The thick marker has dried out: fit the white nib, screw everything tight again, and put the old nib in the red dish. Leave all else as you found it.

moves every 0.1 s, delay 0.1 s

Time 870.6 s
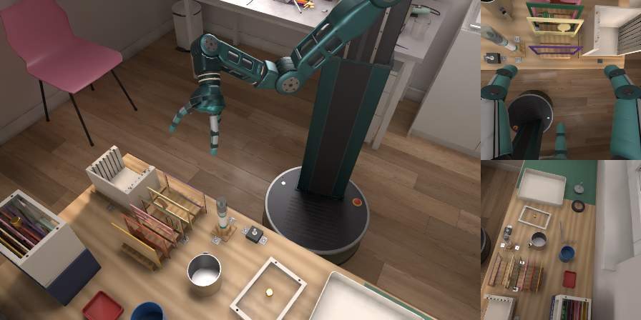C549 R467679427476595480452507587148t500416653i573542653m427542653e531655464

hold
R500498500
R500492500e500492500
R500484500e500483500
R500477500e500478500
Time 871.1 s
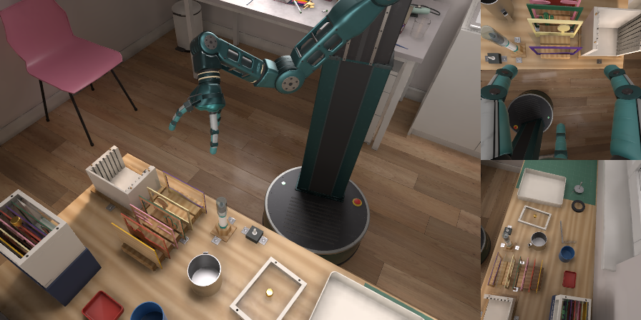C549 R467677427476595480452507587148t500416653i573542653m427542653e531654464

R501473500e498477500
R501475500e499478500
R500478500e500479500
R500480500e500479500
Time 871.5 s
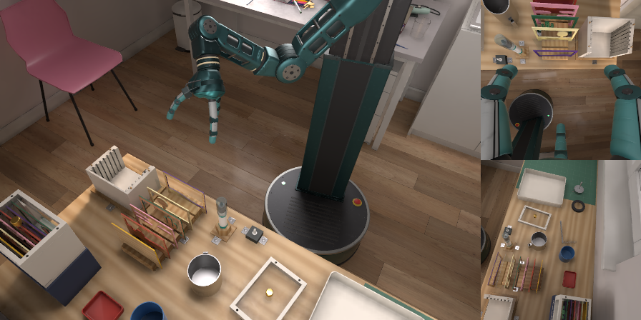C549 R468666427476595480452507587148t500416653i573542653m427542653e531644464

R500480500e500479500
R500479500e500479500
R500480500e500479500
R500484500e502481500
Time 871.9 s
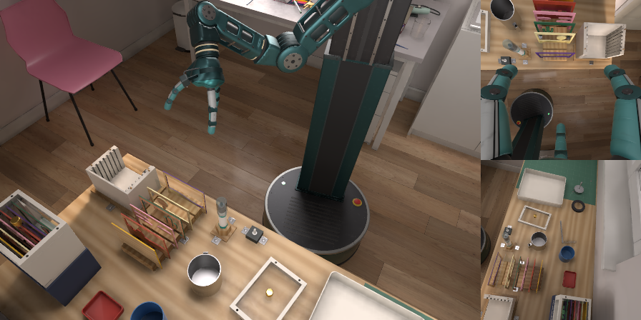C549 R467657427476595480452507587148t500416653i573542653m427542653e531635464

R500492500e502488500
hold
hold
hold
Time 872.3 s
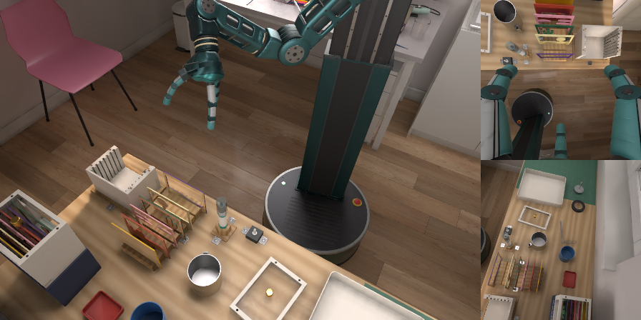C549 R467654427476595480452507587148t500416653i573542653m427542653e531629464

hold
hold
B505500506
B515500520
R500500497 B529501537
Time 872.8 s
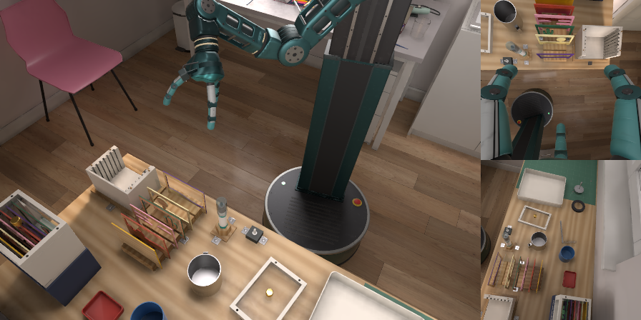C549 R468654427476595479451507587148t500416653i573542653m427542653e531630463

B540502552
B548503562
R501502493 B552503566
B552503565
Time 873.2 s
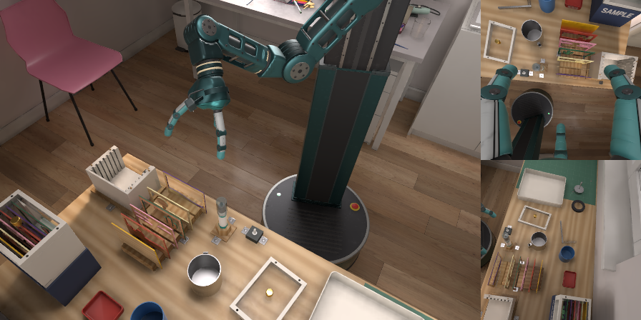C549 R474654394479595476439507579148t500416653i573542653m427542653e532630439

B547503559
B538502548
B526501532
R499498505 B512500515
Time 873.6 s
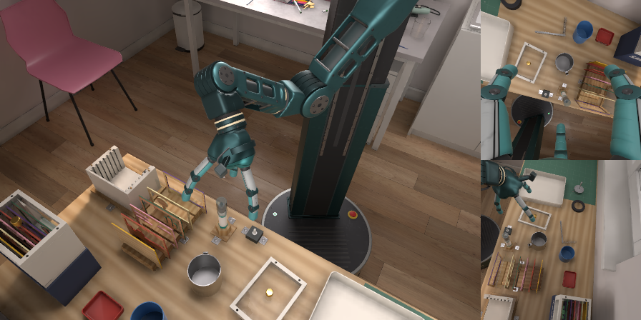C549 R490654353484595473426506567148t500416653i573542653m427542653e538630409

R497499506
hold
R499498504
hold
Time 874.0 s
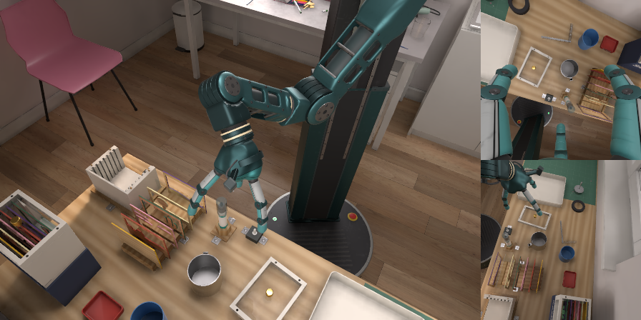C549 R492654349485595473425507565148t500416653i573542653m427542653e539630405

hold
hold
hold
hold
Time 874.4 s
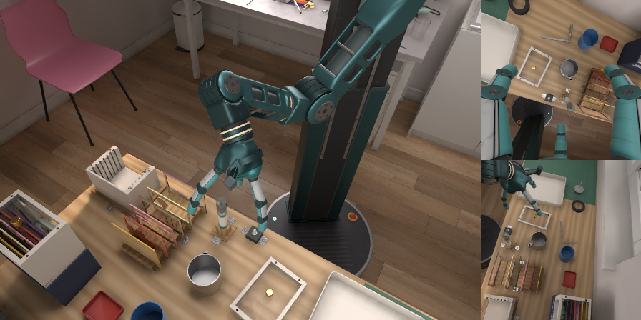C549 R492654349485595473424506565148t500416653i573542653m427542653e539629405

R499501504500507497500t500502500i499499500m501499500
R499504504500514495500t500507500i494497500m506497500
R500507505500517494500t500512500i490494500m510494500
R499508506501518494500t500511500i490494500m510494500
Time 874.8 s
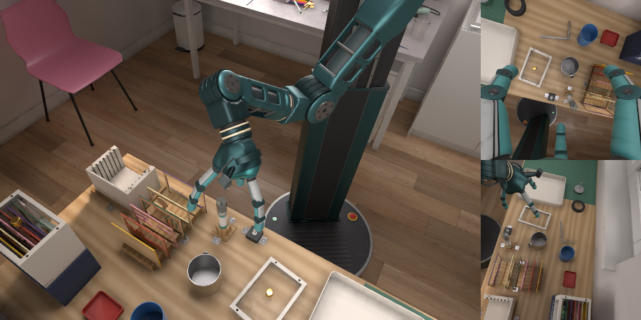C549 R491655350486596474432509573147t500418653i571541653m429541653e540630406

R498509509501518494500t500509500i491495500m509495500
R498511512500517495500t500506500i491495500m509495500
R498513514500517495500t500504500i491495500m509495500
R497514515501517495500t500505500i491495500m509495500
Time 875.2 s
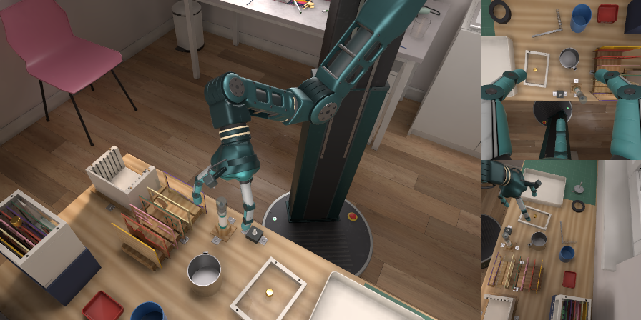C549 R491659354488597479454514588120t500431653i559534653m441534653e543634409

R497515515501517495500t500506500i491495500m509495500
R497517516502518495500t500508500i490494500m510494500
R497519517502518496500t500508500i490494500m510494500
R497518517501517496500t500508500i490494500m510494500
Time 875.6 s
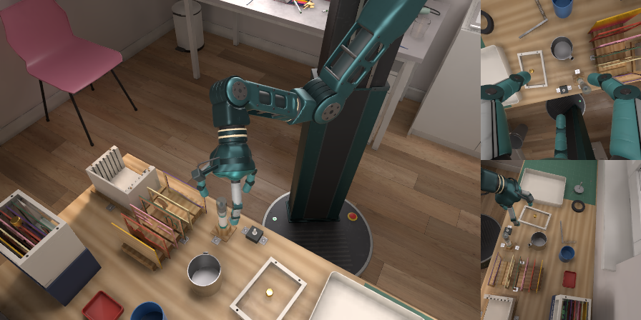C549 R490666361491598483480515597099t500438653i548528653m452528653e546637413

R497518518501517496500t500508500i490494500m510494500
R497518518502518496500t500508500i490494500m510494500
R497517517502518497500t500508500i489494500m511494500
R497517516502517497500t500511500i495497500m505497500
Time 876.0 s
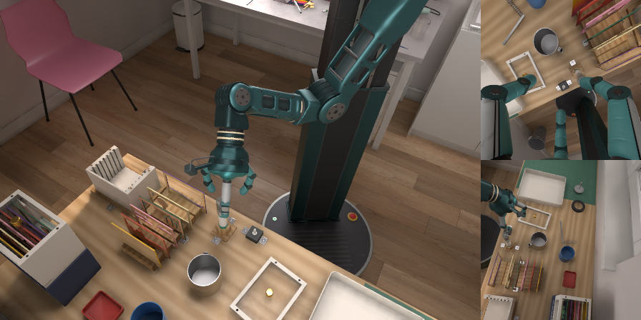C549 R488674368494599488507513599074t500448653i537521653m463521653e551640417

R497516515502517497500t500512500i495497500m505497500
R498515514503518497500t500512500
R498513513503518497500t500503499i495497499m505497499
R498512511503517498500t500512496i483490493m517490493
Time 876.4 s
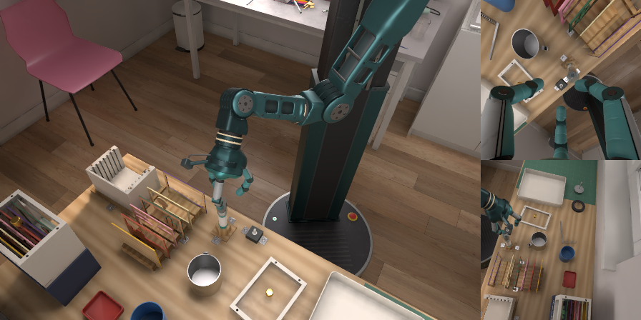C549 R487681375496600492534509594055t500461653i530517653m470517653e555642420

R498511510503518498500t500504500i499500500m501500500
R499509508503518498500t500509498i492495497m508495497
R499506506503518498500t500499502i508505503m492505503
R499505505503516499500
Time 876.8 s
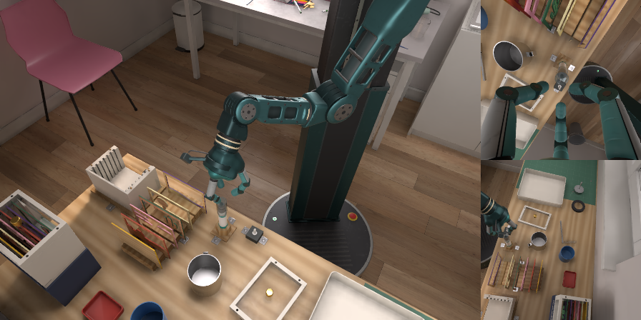C549 R486685380498600497558503581038t500469652i522513651m478513651e557643420

R499503503501510500500
hold
hold
R500499500501500500500
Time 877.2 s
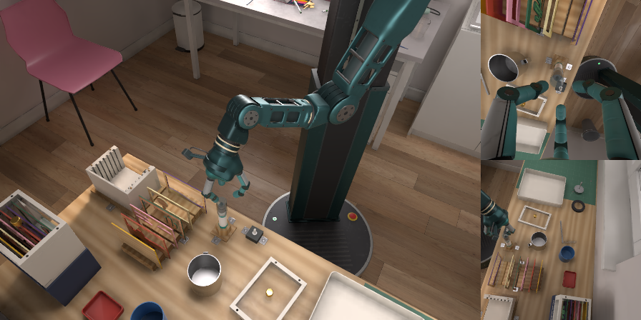C549 R486687381499600499570501571047t500468653i527516652m473516652e558644420

Re498502499
Re498507499
Re497510499
R501500500e497510499
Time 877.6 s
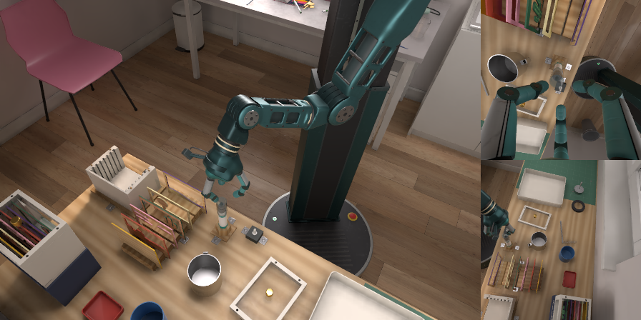C549 R486687381499600500570500571047t500468653i528516652m473516652e557645420

R500500500e498508499
R500500500
hold
hold
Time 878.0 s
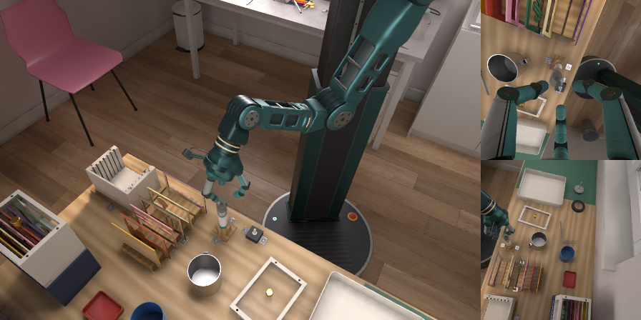C549 R486687381499600500570500571047t500468653i528516652m472516652e557648419

hold
R496509498500501499500t500503500i498499500m502499500
R493518496t500506498i493496498m507496498
R493524496499501500500t500502500i498499500m502499500
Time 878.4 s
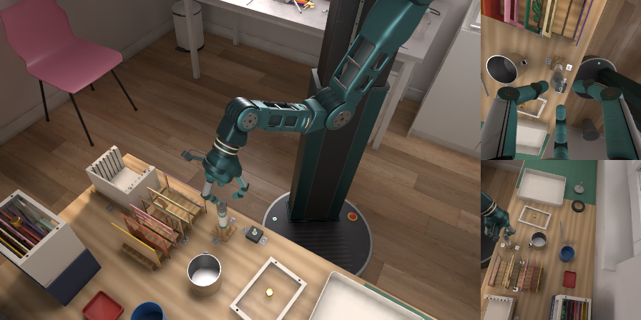C549 R485689381500600500571500571045t500469653i527516652m473516652e556648419

R496526497499502500500t500506498i493496497m507496497
R499525499t500499501i502501501m498501501
R500520500500501500500
R501511500
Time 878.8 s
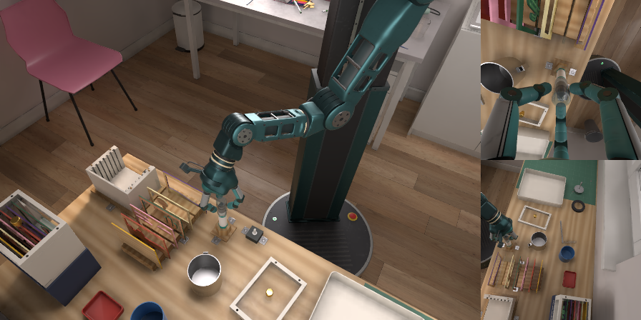C549 R483700380501600500572500569036t500473652i523513651m477513651e556648419

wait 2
R500500500
Rt500503500i498499500m502499500
Rt500505500i493496500m507496500
R500500500500499500500t500505500i491495500m509495500
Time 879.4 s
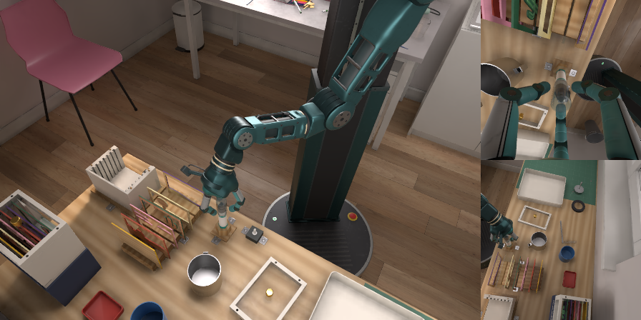C549 R483702380501600500572500569041t500472653i525514652m475514652e556648419

Rt500505500i496498500m504498500
R500500500500498500500t500505500i496498500m504498500
Rt500501499i498499499m502499499
R500500500500499500500t500511495i484491492m516491492
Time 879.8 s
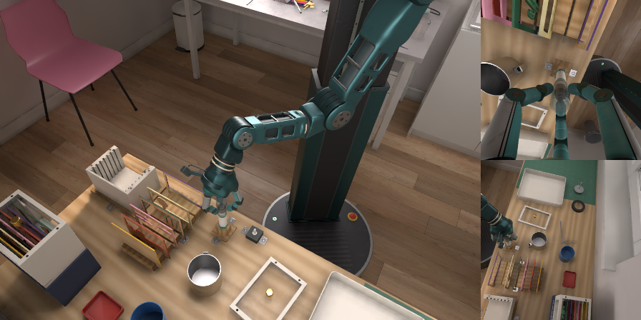C549 R483702380501600500571500570028t500477653i519511653m481511653e556648419

R500500500500499500500t500520489i472484482m528484482
R500499500500496500500t500525486i468482477m532482477
R500499500500484500500t500525486i468482477
R500499500500470500500
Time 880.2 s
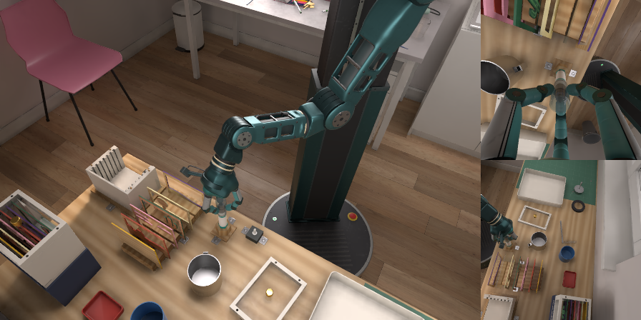C549 R483702380501600500569500573023t500479652i517510652m484509652e556648419

R500499500500459500500t500525486i468482476
R499499500500453500500i468481476m531482477
R499499500499451500500
R499499499499450500500
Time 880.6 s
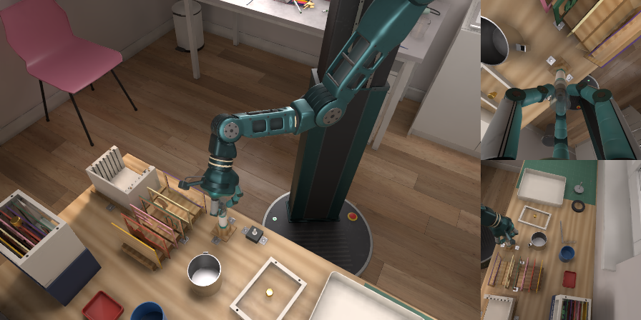C549 R483702380501600501520499598023t500479651i517510652m484509651e549645419

R500499500500450500500
R500499500500451500500
R500499499500451499500
R500499499500454499500
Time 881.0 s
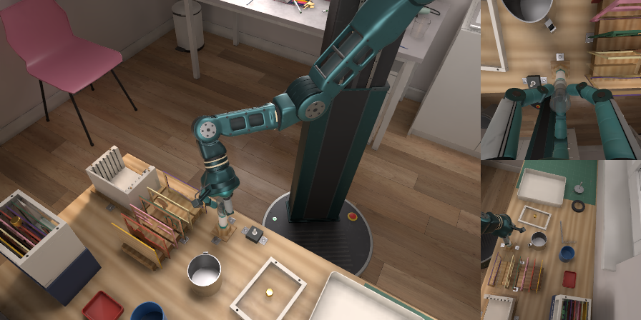C549 R483702380500600500448500586023t500479651i517510652m484509651e537636416

R500499499500471500500
hold
R501499500
hold
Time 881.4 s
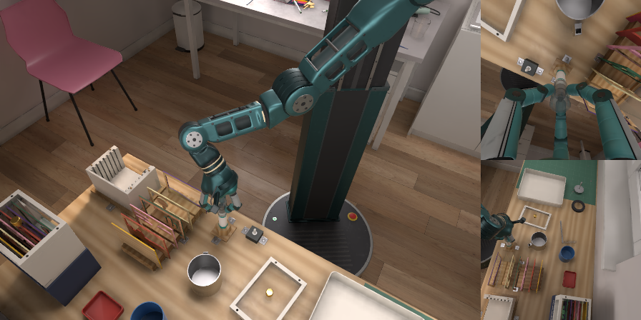C549 R483702380500600500417500555023t500479651i517510652m484509651e529629411

hold
hold
Rt500520490i474485483m525486484
R500500500500501500500t500507497i491494496m509495496
Rt500499500i501500500m499500500
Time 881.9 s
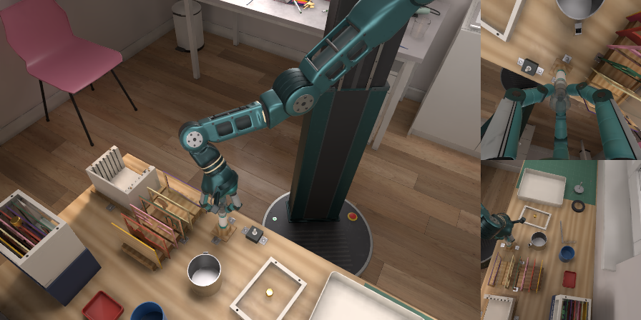C549 R483702380500600500417500556023t500479651i517510652m484509652e529629411

R500500500500501500500t500499500
R500500500500502500500t500498500i501501500m499501500
R500500500500504499500t500498500i501501500m499501500
R500500501500516500500t500497499i502501499m498501499
